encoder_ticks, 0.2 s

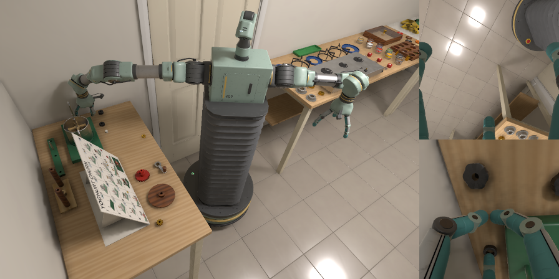R joints 119 83 114 48 21 62 61, -55 -812 32, -13 -1 -99, 98 -16 -13, 49, tips 0 -10 147, 9 5 147, -67 39 148. L joints 134 97 -102 133 -137 156 -115, 241 440 287, 1 0 -100, 0 -100 0, 142, tips 0 82 147, 71 -41 147, -71 -41 147. Torso joints 431. Base. Camera 1122 -224 1113, -68 7 -73, 3 100 7
3404,2988,3347,2599,2288,2751,2747,49,0,-10,147,9,5,147,-67,39,148,3572,3147,887,3561,486,3818,739,142,0,82,147,71,-41,147,-71,-41,147,431,0,0,2048

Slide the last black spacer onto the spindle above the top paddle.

3403,2993,3357,2593,2278,2747,2754,52,0,-10,147,9,5,147,-70,40,147,3572,3147,887,3561,486,3817,739,142,0,82,147,71,-41,147,-71,-41,147,431,0,0,2048
